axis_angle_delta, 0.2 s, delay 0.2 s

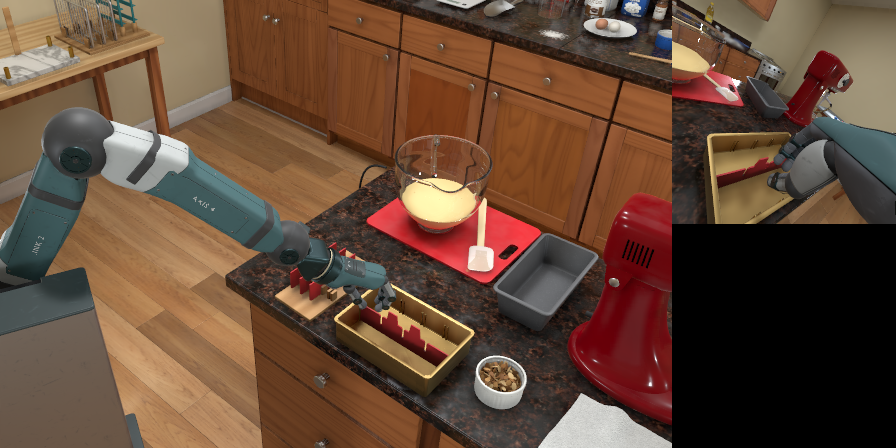R -71 -585 1032, 10 -24 -97, -45 -88 17, 14, tips 15 32 125, 21 61 126, 4 61 125. Base. Camera -890 -126 1915, 72 -34 -60, -42 -91 1

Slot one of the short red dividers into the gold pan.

position: 0.2 1.5 0.0; rotation: -0.14 -0.70 -0.71 18.9; gripper: 1.4; thumb: 0.0 0.1 0.0; index: 0.0 0.0 -0.1; middle: 0.0 0.0 0.0
base: 0.0 0.0 0.0
